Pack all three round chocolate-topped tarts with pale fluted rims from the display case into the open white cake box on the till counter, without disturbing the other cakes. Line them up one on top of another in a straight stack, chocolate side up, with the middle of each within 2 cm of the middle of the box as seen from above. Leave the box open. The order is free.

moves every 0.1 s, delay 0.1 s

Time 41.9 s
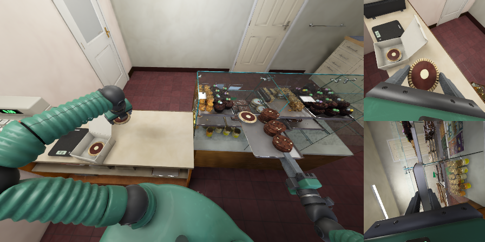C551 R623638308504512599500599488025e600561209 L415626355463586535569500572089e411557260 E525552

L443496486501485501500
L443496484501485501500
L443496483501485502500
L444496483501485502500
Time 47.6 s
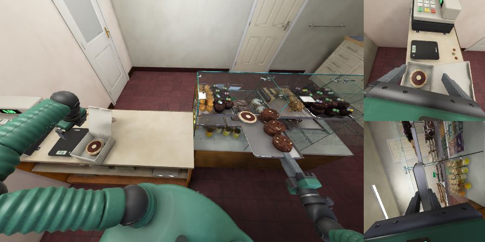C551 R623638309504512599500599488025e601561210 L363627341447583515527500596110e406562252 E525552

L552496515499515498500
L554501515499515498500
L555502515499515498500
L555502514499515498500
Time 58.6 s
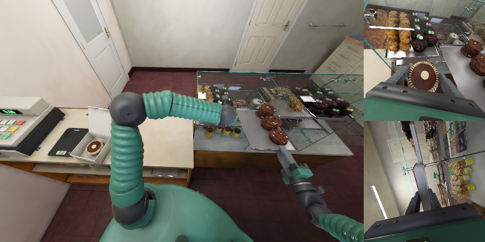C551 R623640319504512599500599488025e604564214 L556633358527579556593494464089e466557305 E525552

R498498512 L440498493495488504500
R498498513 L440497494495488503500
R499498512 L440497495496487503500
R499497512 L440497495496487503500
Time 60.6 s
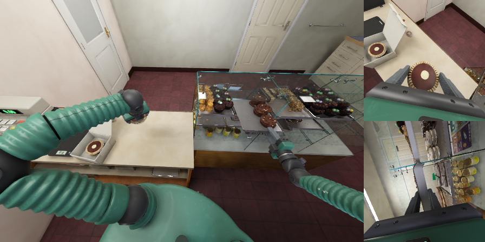C551 R624644349504518598500598482024e609572232 L437628357471586542582500558089e416554265 E525552

R500500512497500500500 L443494493502485502500e484512490
R499500512496500500500 L443495491502485503500e489508489
R499500511496500499500 L443495489502486503500e486512490
R500500511496500499500 L444494487501486503500e486512490
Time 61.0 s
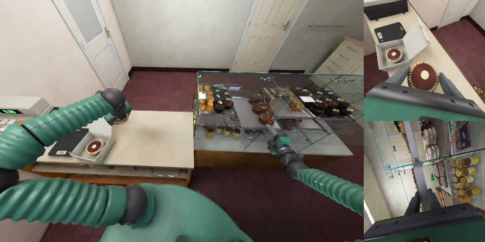C551 R625645355504522597499598478024e609573235 L413627355460584536568501574089e410558259 E525552

R500500511496500499500 L444495485502485503500
R500500512497500499500 L444495484502485504500
R501500512497500499500 L446494483502485504500
R501500511497500499500 L446494483502485504500
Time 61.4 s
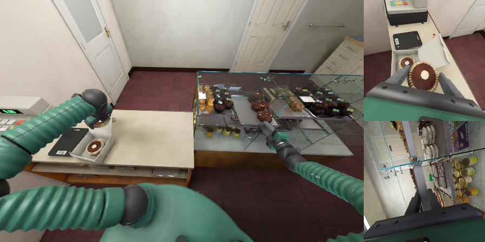C551 R625646361503526596499596474024e609573239 L390625349450582528551501586088e406562254 E525552

R500500511497500499500 L446495483502485504500e492508495
R500500511497500499500 L446499482502486504500e487514496
R500500511497500499500 L449510483503487506500e488513498
R500501511497501499500 L456521486503488508500e491509501
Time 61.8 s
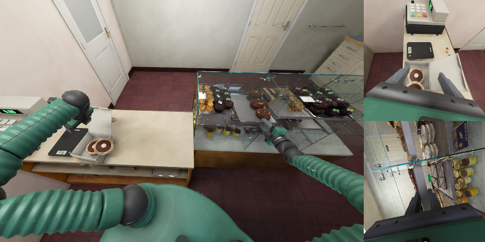C551 R625646366503530595499595470024e609575243 L367625342441578519532501595088e403565251 E525552

R501501512497501499500 L472535490503491510500e496504507
R502501512497500499500 L486545494503495510500e495505512
R501500511497500499500 L497548497503499510500
R501500509498500499500 L503546499503500510500
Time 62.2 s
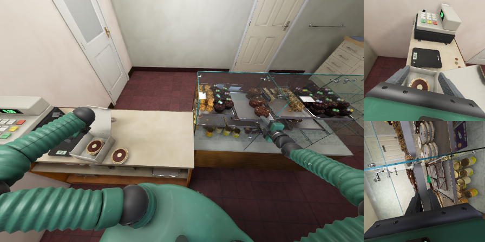C551 R626647372504534594499594466024e609577246 L356641338429569515520500598088e400569253 E525552

R501500507 L504540499502501508500
R501500506 L503532499502501506500
R501500504 L502521498501500504500
R501499502 L502513499
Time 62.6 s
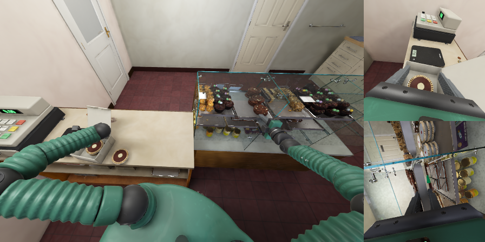C551 R626648376504536593499593465024e609579249 L357658338422560517521500598088e394576262 E525552

R501499500 L502505499500500501500
hold
hold
hold
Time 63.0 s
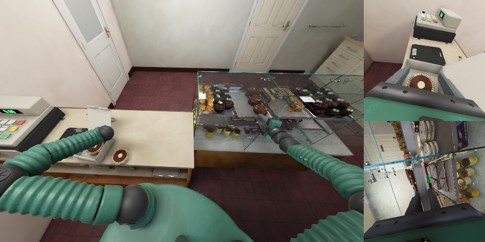C551 R626648377504536593499593464024e609580250 L357660338421559517521500598088e394578263 E525552

hold
hold
L502498498
L503499498
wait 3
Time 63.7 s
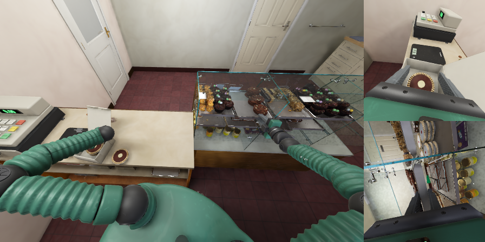C551 R626648377504536593499593464024e609579250 L358660338421559517521500598088e394578263 E525552

L507498497500500499522
L514498494499500497500
L526498491498501493500e503495493
L537498489498502490500
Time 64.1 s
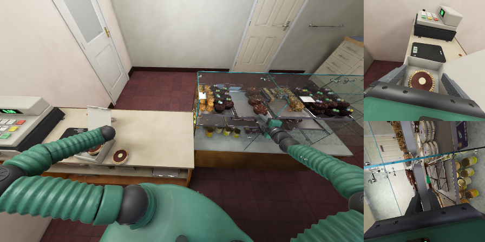C551 R626648377504536593499593464024e609579250 L364660336424563517522500598110e395576262 E525552

L545498487498502489500
L549499486497502487500
L551500486496502486500e505493493
L551502486496502487500e502497496
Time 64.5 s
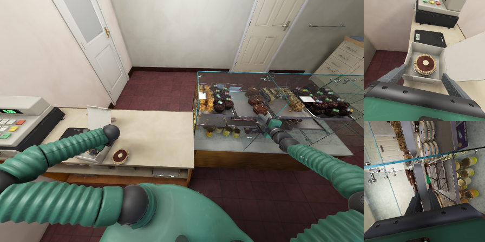C551 R626648377504536593499593464024e608579250 L384660332437576516525500597110e397572258 E525552

L545510487497501489500
L537517489498501491500
L527523492499501493500
L519526494499500495500
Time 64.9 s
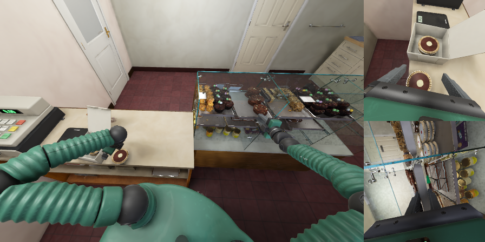C551 R626648377504536593499593464024e608579250 L399667327447584515527500596110e396574260 E525552

L511522496
L506515497
L503507498
hold
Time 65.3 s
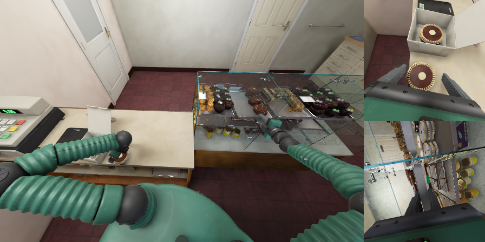C551 R626648376504536593499593464024e609579250 L402675326449585514526500596110e394577265 E525552

hold
hold
L500504498
L499510497
L499514496
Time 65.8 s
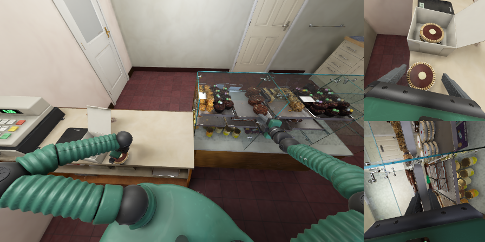C551 R626648377504536593499593464024e608579250 L402676326449585514526500596110e393578266 E525552

L500516496
L500515497e493514508
L500513498
L500512499
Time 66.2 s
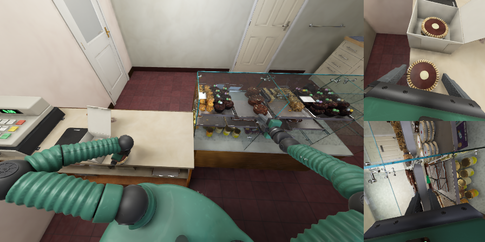C551 R626648377504536593499593464024e609579250 L402683325449585514526500596110e391583268 E525552

L501510499
L501505499
hold
hold
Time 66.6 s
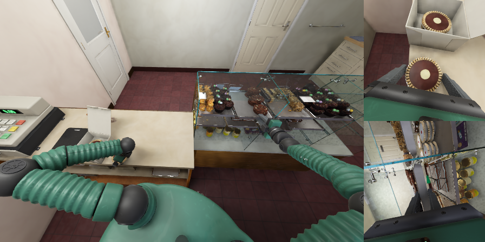C551 R626648376504536593499593464024e609579250 L402687326449585514526500596110e390586270 E525552

L501498498500500500478
hold
hold
L500498499
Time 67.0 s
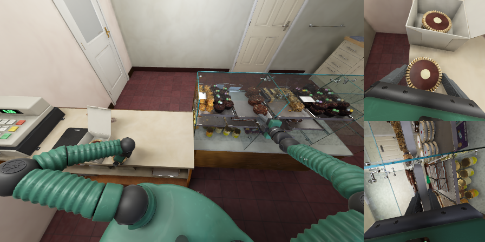C551 R626648377504536593499593464024e609579250 L402687325449585514526500596100e390586270 E525552

hold
hold
hold
hold
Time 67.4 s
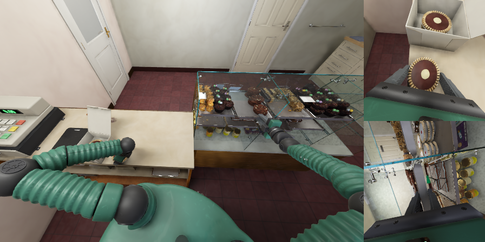C551 R626648377504536593499593464024e609579250 L402687326449585514526500596089e390586270 E525552

hold
L500494499
L499488499
L498481499
L497477499
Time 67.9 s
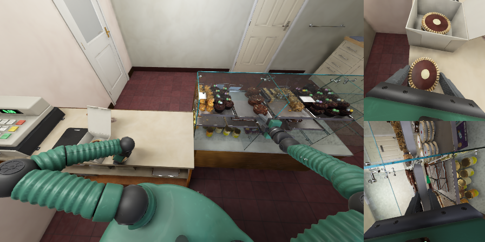C551 R626648377504536593499593464024e609579250 L402685326449585514526500596089e391582268 E525552

L497479500
L498484500
L499491499
hold
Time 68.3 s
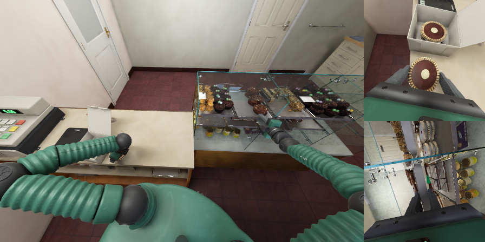C551 R626648377504536593499593464024e608579250 L400678326449585514526500596088e393578265 E525552

hold
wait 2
L500494499
L498488499
L496480500e504493488
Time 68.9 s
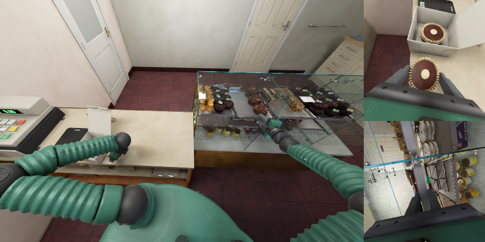C551 R626648377504536593499593464024e609579250 L400676326449585514526500596089e394578264 E525552

L493474501
L486469503
L479468505
L470476507500499500500
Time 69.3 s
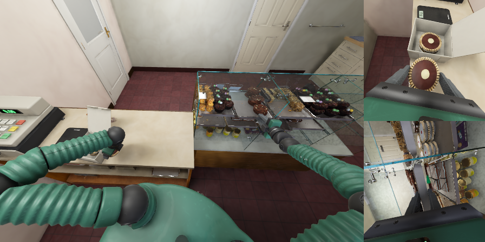C551 R626648377504536593499593464024e608579250 L394664328449585514526500596089e397572255 E525552

L463486510500498501500
L459495511500497501500
L459498512e491512503
L460500512501498500500
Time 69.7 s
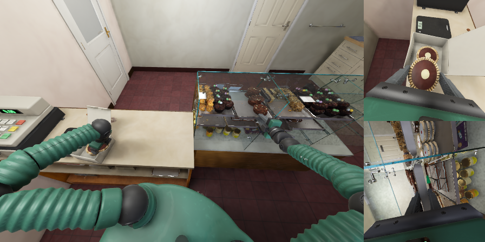C551 R626648377504536593499593464024e609579250 L380661332449585512523500597089e396573253 E525552

L461500511501497501500
L465500509
L472499508500498501500
L480499505
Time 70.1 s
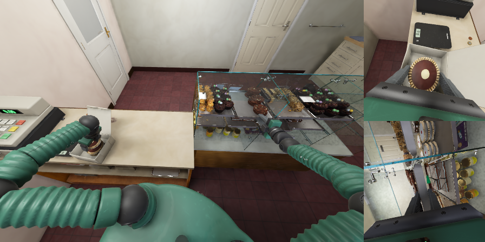C551 R626648376504536593499593464024e609580250 L364662337449585510520500598089e393578255 E525552

L488499503
L495498501
L499497499501500500500
hold
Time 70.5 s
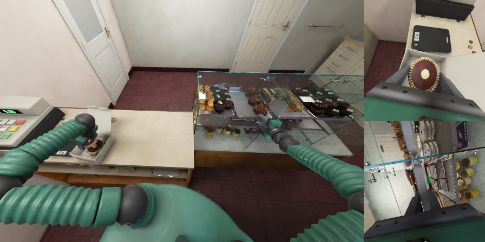C551 R626648376504536593499593464024e609580250 L360662339448585510519500598089e392580257 E525552

L501498498
hold
hold
R501499498498499500510 L501503498
R501499499498500500505 L501508498
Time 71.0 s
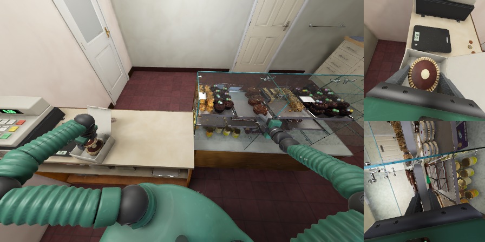C551 R626649376503537593499593463026e609580249 L360663338448585510519500598089e392580257 E525552

L501515498
R500498500500500500504 L501520498e494513504
R500498500 L500519498
R501498500501500500508 L501514498
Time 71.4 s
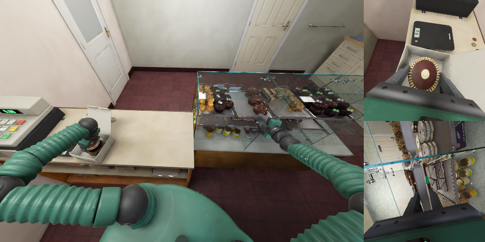C551 R626648377504538592498593462033e609580249 L360670338449585510519500598089e390583258 E525552

L501509498
R501499499500500500504 L501506498500500500522
R500499500 L501502499
R500498500
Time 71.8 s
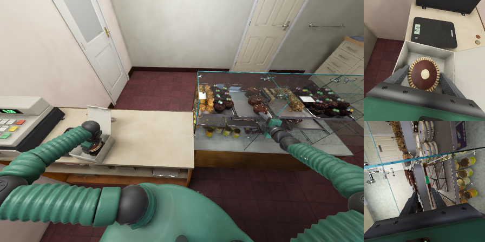C551 R626648377504538593498593462041e609580250 L360674338449585510519500598100e389586259 E525552

hold
hold
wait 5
R502499498
R503499498
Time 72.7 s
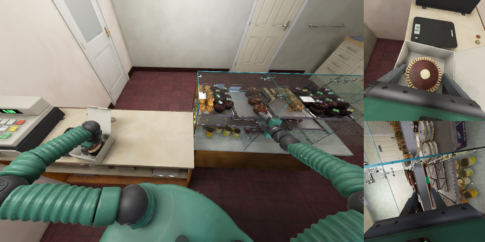C551 R626648378504538593498593462041e609580250 L360674338449585510519500598110e389586259 E525552

hold
hold
hold
R500497493500500500505 L500491498
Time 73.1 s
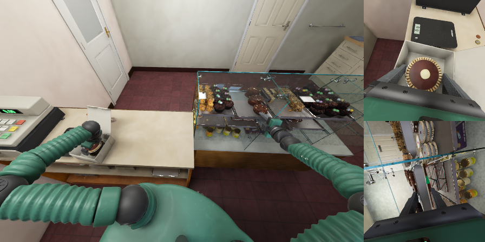C551 R626648377504538593498593462041e609581250 L360674338449585510519500598110e389586259 E525552

R500494486 L501483498
R500492478 L503472498
R500493475 L507464497500500501500
R500503479 L517459495e512479493
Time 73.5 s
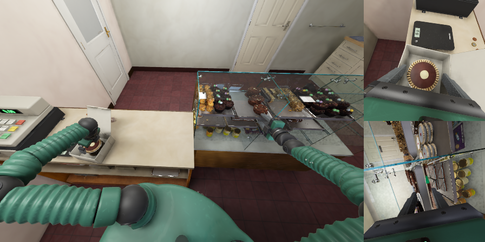C551 R626646371504538593499593462046e609577246 L360666338448585510519500598110e391582257 E525552

R500514486 L527459494501500502500e514478492
R501517496 L532461493
R501513505 L531464493500500502500
R501506509 L523473494
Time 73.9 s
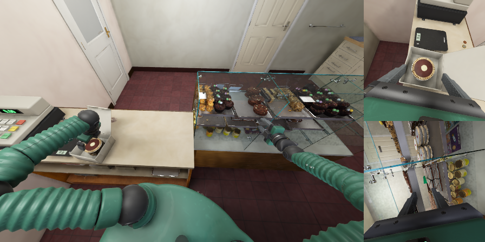C551 R626652368504538593498593462046e609578245 L372648336446583511520500598110e398570253 E525552

R500502509 L515483496
R499498504 L507492498
R499494496
R498488482 L499498499
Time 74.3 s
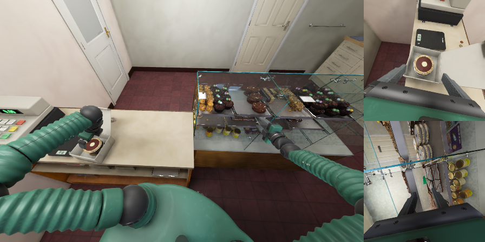C551 R626653370504538592498593462046e609578247 L376644335445583511519500598110e401568252 E525552

R499483470
R499482464
R499483465
R498486473
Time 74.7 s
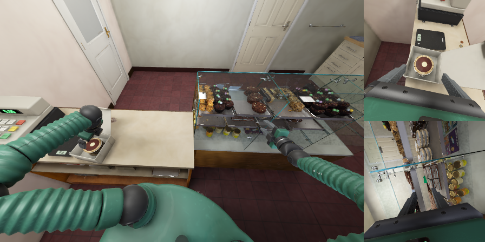C551 R626647359504538593498593462046e608572239 L376644335446583511519500598110e401568253 E525552

R499491482
R500495491
R500498497
hold
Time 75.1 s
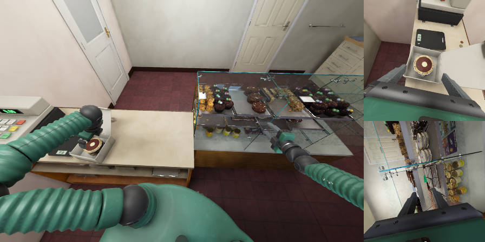C551 R626644353504538592498593462046e606567233 L376644335446583511519500598110e401568253 E525552

hold
hold
hold
hold
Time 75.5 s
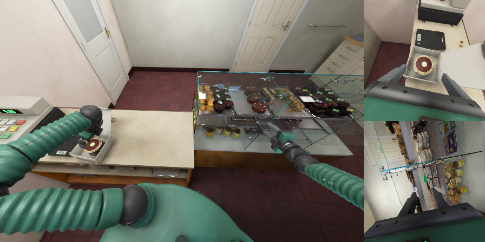C551 R625644353504538593498593462046e606567233 L376644335446583511519500598110e401568253 E525552

hold
hold
hold
